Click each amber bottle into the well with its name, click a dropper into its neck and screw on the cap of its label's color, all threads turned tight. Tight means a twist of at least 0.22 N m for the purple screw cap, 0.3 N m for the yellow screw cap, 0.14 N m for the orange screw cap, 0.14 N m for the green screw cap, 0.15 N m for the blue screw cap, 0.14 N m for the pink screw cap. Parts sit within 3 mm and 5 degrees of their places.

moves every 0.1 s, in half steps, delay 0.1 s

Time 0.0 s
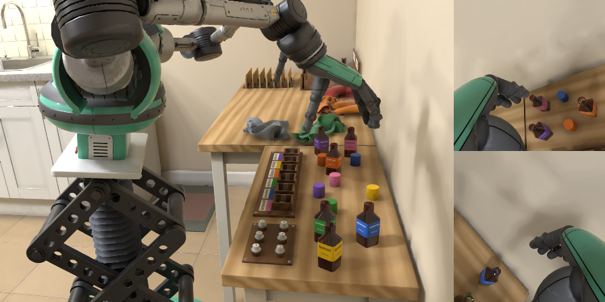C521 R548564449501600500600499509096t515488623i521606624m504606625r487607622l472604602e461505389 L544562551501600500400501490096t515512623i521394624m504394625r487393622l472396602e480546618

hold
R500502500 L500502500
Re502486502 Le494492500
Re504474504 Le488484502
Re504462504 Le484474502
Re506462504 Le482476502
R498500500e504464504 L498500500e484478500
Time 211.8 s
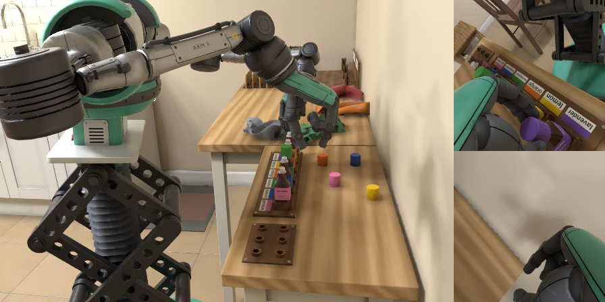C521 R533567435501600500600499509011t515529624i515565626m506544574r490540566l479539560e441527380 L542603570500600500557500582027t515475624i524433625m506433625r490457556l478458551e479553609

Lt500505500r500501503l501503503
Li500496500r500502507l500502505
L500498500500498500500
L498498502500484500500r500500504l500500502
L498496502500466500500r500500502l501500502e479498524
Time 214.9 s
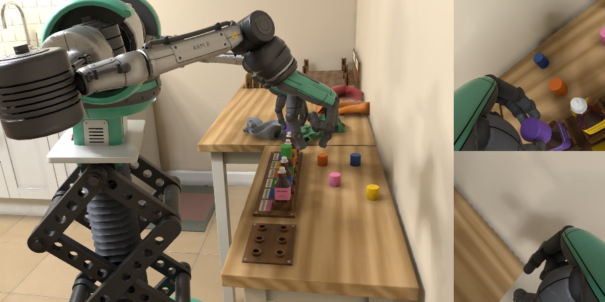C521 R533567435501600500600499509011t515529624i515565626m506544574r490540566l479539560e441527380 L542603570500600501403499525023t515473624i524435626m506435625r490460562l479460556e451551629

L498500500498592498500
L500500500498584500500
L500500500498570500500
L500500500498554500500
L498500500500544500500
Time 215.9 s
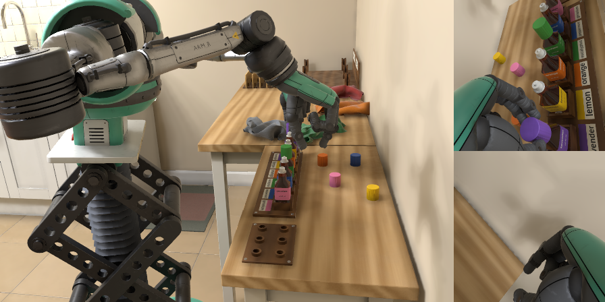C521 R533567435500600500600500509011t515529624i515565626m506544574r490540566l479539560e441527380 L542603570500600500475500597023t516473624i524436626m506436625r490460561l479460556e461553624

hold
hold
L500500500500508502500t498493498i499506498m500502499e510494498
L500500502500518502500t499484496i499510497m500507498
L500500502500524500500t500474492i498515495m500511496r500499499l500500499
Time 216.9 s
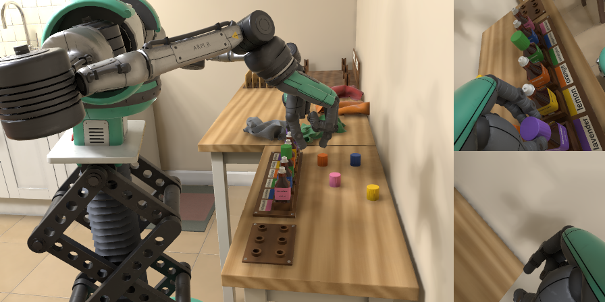C521 R533567435501600500600499509011t515529624i515565626m506544574r490540566l479539560e441527380 L542603570500600499503501600020t519471624i524436626m506436625r490457557l478458552e467553620

L500502500502526500500
L500502500500526500500t495472489r500500499
L498502500500524500500
L498502500500524500500
L498504500500524500500t494471489
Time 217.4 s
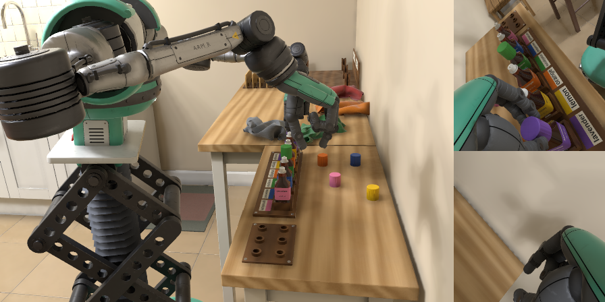C521 R533567435500600500600500509011t515529624i515565626m506544574r490540566l479539560e441527380 L542603570500600500524500597020t519472624i523436626m505438625r490457556l478458551e472553616

L500504500500526500500
L500504500502526500500t492471489m500510496
L498504500502526502500
L498504500500526502500
L500504500500526500500t490472489
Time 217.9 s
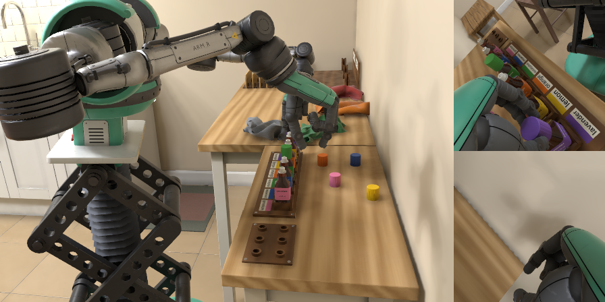C521 R533567435501600500600499509011t515529624i515565626m506544574r490540566l479539560e441527380 L542603570500600500543500590019t520471624i523436626m505438625r490457556l478458551e476553612

L500504500500526500500
L498506500500524500500
L500506500500516500500t488472488m501509496
L500504500502508500500
Lt487472488
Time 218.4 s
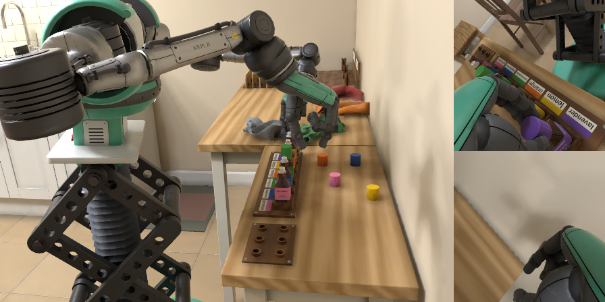C521 R533567435501600500600499509011t515529624i515565626m506544574r490540566l479539560e441527380 L542603570500600499557500582019t520471624i523436626m505438625r490457556l478458551e480553609

hold
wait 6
Lt494484496i499511497m501505499
Lt499499500i500501500m500501500
Lt500501500i500499500m500499500
Lt499501500i500498500m500498500
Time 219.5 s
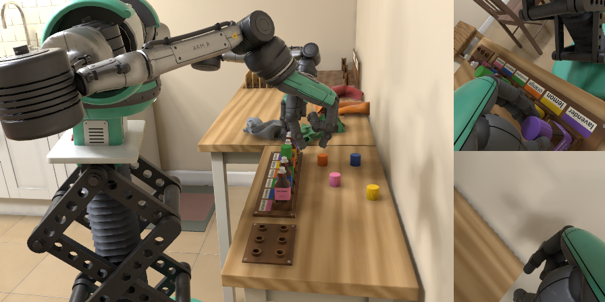C521 R533567435501600500600499509011t515529624i515565626m506544574r490540566l479539560e441527380 L542603569500600500557500582021t521473625i523435626m505438625r490457556l478458551e480553609

Lt498501500i500498500m500497500
Lt499502500i500498500m500497500
Lt497507499i500492499m500491500r500502502l500501501
Lt496507500i500494499m501490500r500502506l501502505
L500500500t496504500m501493500r500500505l500501503
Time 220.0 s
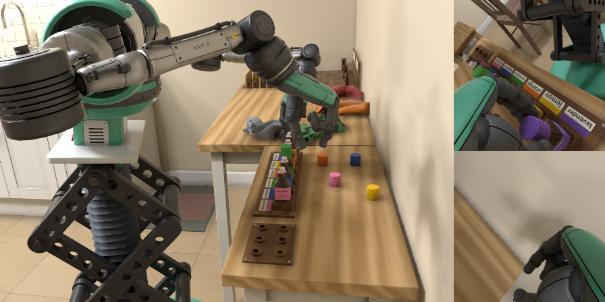C521 R533567435501600500600499509011t515529624i515565626m506544574r490540566l479539560e441527380 L542604570500600500558500581032t519478624i523429626m505431625r490459557l478459552e480553608

Lm501498500r500500503l501501505
Lt498499500r500500502l501501504
Lr500500502
Lr500500502l501501502
Lr500500502
Lr500500502l500500501
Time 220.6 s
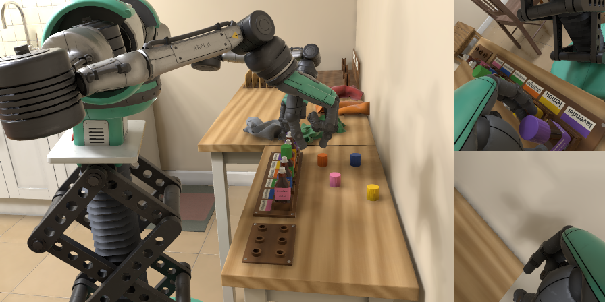C521 R533567435501600500600499509011t515529624i515565626m506544574r490540566l479539560e441527380 L542604570500600500558500581038t515480624i523427625m506427625r490459564l479461559e480553608

L500498500500498500500r500500502
L498486502500486500500
L496472504500470500500r500501501
L496474504500442500500e455492547
L498488502500418500500e437496557
L498500502500402500500e423498562
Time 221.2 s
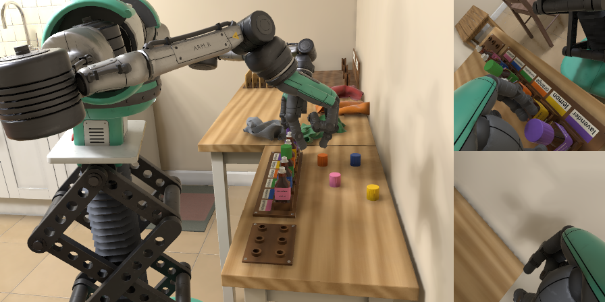C521 R533567435500600500600500509011t515529624i515565626m506544574r490540566l479539560e441527380 L542600570500600501540499592038t515480624i523427625m506427625r490460566l478461560e476552613

L498500500500400498500
L498498500500400498500
L500498498500400498500
L500500500498398498500
L498502498498400498500
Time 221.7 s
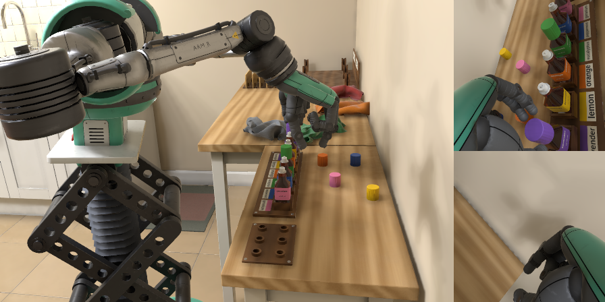C521 R533567435500600500600500509011t515529624i515565626m506544574r490540566l479539560e441527380 L542600570499600501458499591038t515480624i523427625m506427625r490460566l479461560e458550626

L498502498500402498500
L500500498502406500500t500502500i500498500m500498500
L502506498502434498500t500503500i500497500m500497500
L502516498502468498500
L500526500504492498500
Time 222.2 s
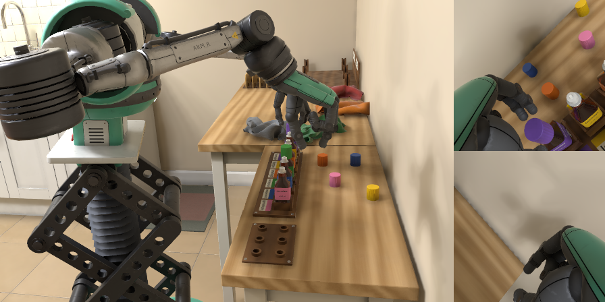C521 R533567435501600500600499509011t515529624i515565626m506544574r490540566l479539560e441527380 L542600570499600500406499535040t515481624i523425625m506425625r490460566l479461560e451548630

L500530500504500498500
L502530500
L500530500
L500530500502500500500e502504498
L500530500
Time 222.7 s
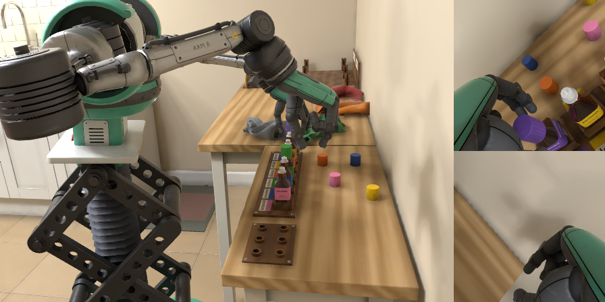C521 R533567435501600500600499509011t515529624i515565626m506544574r490540566l479539560e441527380 L542607570501600502405500532043t515482624i523424625m506424625r490460566l479461560e451551629

L500528500
L498528500
L500518500
hold
hold
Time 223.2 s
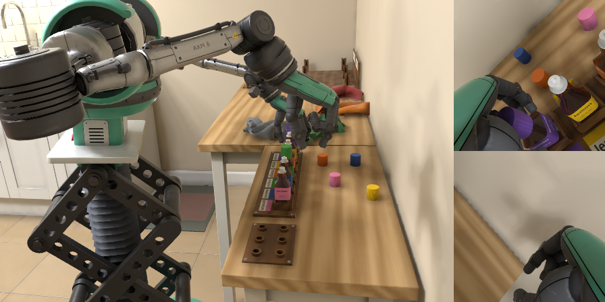C521 R533567435500600500600500509011t515529624i515565626m506544574r490540566l479539560e441527380 L542614570501600503405500532043t515482624i523424625m506424625r490460566l479461560e452553628

Lt500498500i500501500m500501500
Lt500494500i500505500m500504500
hold
Lt500495500i500505500m500504500
Lt500499500i500505500m500504500
Lt500501500i501500500m500504500
Lt500497500i500502500m500501500
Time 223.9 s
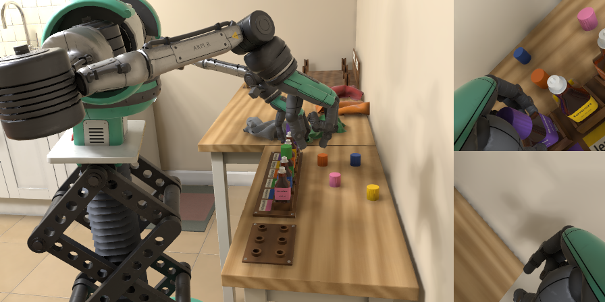C521 R533567435500600500600500509011t515529624i515565626m506544574r490540566l479539560e441527380 L542614570501600503405500532034t515478625i524429626m506429625r490460566l479461560e452553628

Lt502479495i499509498m500507498r500500498l500500498
Lt504465487i498517495m499514494r500500497l501500497
Lt505459482i498520493m499519492
Lt504461483i498521493r500500497l501499497
L500492500500494500500t504461483i497522493m500520492r500500497
L500484500500488500500l501499498
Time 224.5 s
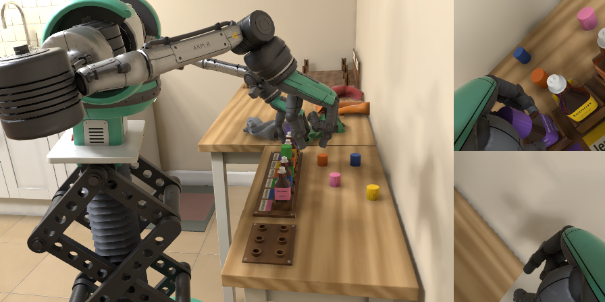C521 R533567435501600500600499509011t515529624i515565626m506544574r490540566l479539560e441527380 L542614570501600503405500532029t515474624i524430625m506430625r490460562l479460556e452553628

L502476500500484498500r500500497l500500498
L502466500500482498500
L498462500500486500500r500499497l500500498
L498474500
L500486500
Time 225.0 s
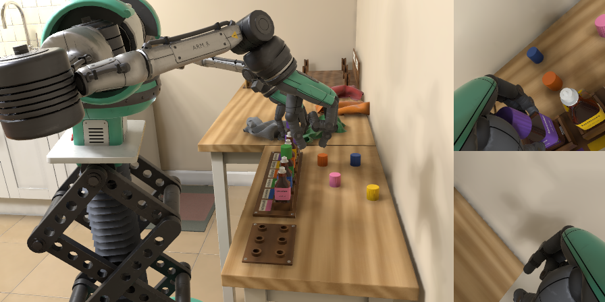C521 R533567435501600500600499509011t515529624i515565626m506544574r490540566l479539560e441527380 L542608570501600503402500520029t514475624i524431625m507430625r490460558l479460553e452552628

Lt506460482r500499498l500499499
L500498500
hold
Lr499498499l500499499
L500502500
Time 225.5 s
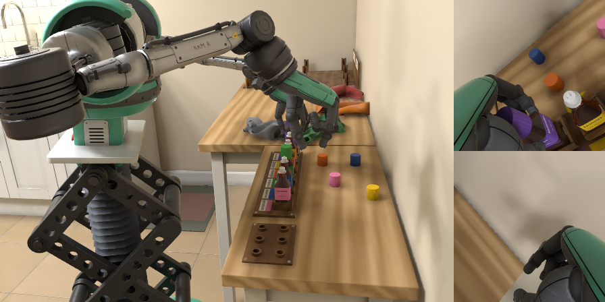C521 R533567435500600500600500509011t515529624i515565626m506544574r490540566l479539560e441527380 L542607570500600503402500520029t514475624i524431625m507430625r490459556l478459552e452552628

L500510500
L500520500
L498524500500498500500
L500526500
L500526500500496500500
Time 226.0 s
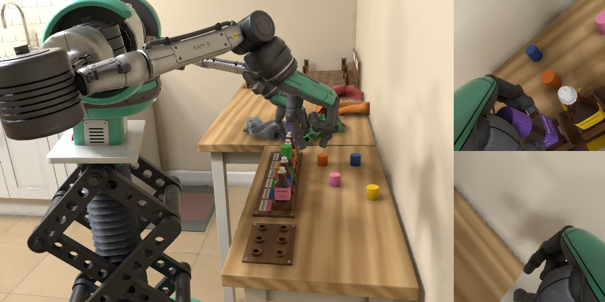C521 R533567435500600500600500509011t515529624i515565626m506544574r490540566l479539560e441527380 L542611570500600503402500519029t514475624i524431625m507430625r490457556l478458551e452553627

L500526500
L500524500500498498500
L498526500502498500500
hold
L498518502
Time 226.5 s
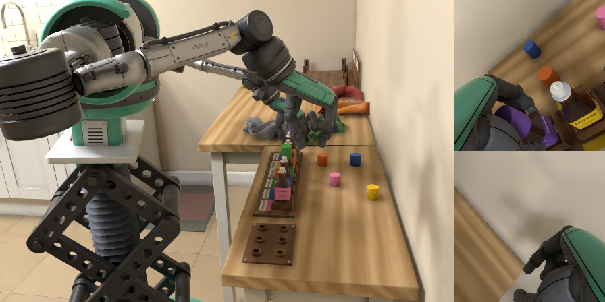C521 R532567435501600500600499509011t515529624i515565626m506544574r490540566l479539560e441527380 L542615570502600503401501517029t514475624i524431625m507431624r490457556l478458551e452555626

L498510502
L498500502
L500492502
L500488502
L500488502
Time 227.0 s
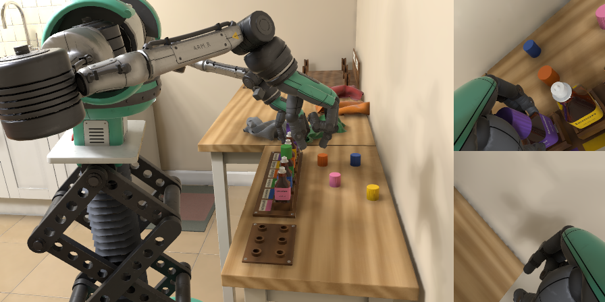C521 R533567435500600500600500509011t515529624i515565626m506544574r490540566l479539560e441527380 L542614570500600503401500517029t514475624i524431625m507431624r490457556l478458551e452555627

hold
hold
L500490500t502474492i498513497m499512496
Lt500495499i500502499m500502499
Lt500501500i500499500m500499500
Lt500501500i500499500m500499500
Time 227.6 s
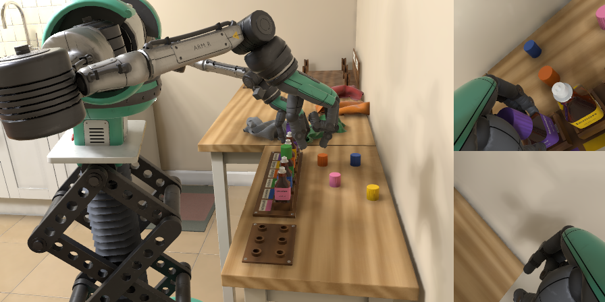C521 R533567435500600500600500509011t515529624i515565626m506544574r490540566l479539560e441527380 L542614570500600503401500517032t515477625i524430625m507430625r490457556l478458551e452555627

Lt500501500i500498500m500498500
Lt500501500i500497500m500497500
Lt500508499i500493500m500493500r500502502l500501502
Lt500506499i500495500m500494500r500501504l500501503
Lt501503500i500498500m500498500r500502507l501502506
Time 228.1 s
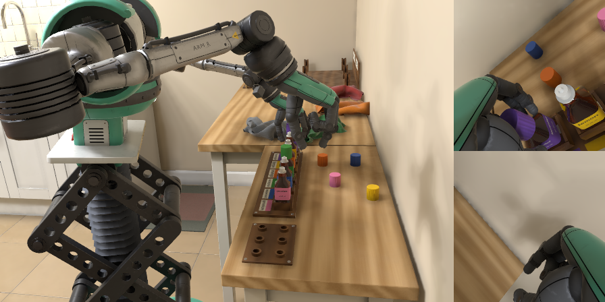C521 R533567435500600500600500509011t515529624i515565626m506544574r490540566l479539560e441527380 L542613570500600503401500517043t514482624i524425625m507424625r490458557l478459552e452554627

Ll501501504
Lr500500504l500500503
Lt500499500r500500502l500500502
Lr500500502
Lr500500502
Lr500500502l501500501
L500498500
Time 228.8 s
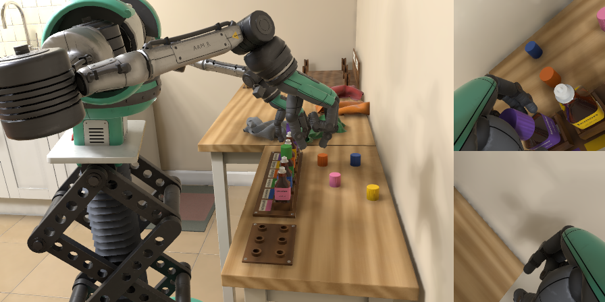C521 R533567435501600500600499509011t515529624i515565626m506544574r490540566l479539560e441527380 L542613570500600504401500517044t515483624i524424625m507424625r490459565l478460558e452555627

L500484500r500501501
L500466500l500501501
L500442498
L500426496t500498500i500502500m499501500
L512410490498492500500t500497500r500500499e522476500
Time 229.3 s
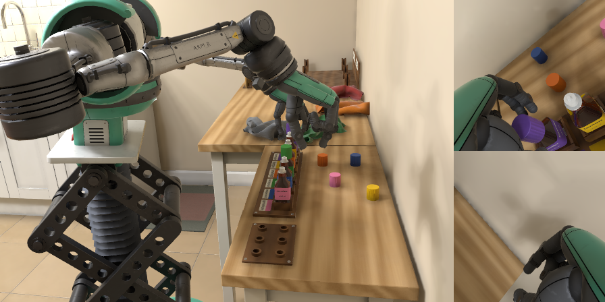C521 R533567435500600500600500509011t515529624i515565626m506544574r490540566l479539560e441527380 L542605570501600503401500517044t515483624i524424625m507424625r490460566l478461560e452553628

L530406479498482500500t500499500i500501500r500499500e546488485
L559440459498470500500t500498500i500501500m500501500e577516456
L581494442498460500500t499500500i499500500e598540428
L583548442498456500500i499500500
L567582453500454500500t500501500i500499500
